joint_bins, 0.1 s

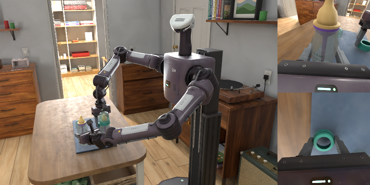R joints 107 41 -126 96 -64 10 -136, 495 -242 37, 1 0 -100, 98 18 1, 57. L joints 58 22 -82 63 -10 27 -124, 638 -98 73, 32 -92 -21, -95 -33 0, 57. Torso joints 681. Base. Camera 739 1116 698, -33 -89 -32, -94 35 -3

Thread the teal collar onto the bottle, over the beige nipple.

136 128 131 128 120 135 123 120 128 128 128 128 128 128 128 109 128 128 128 128
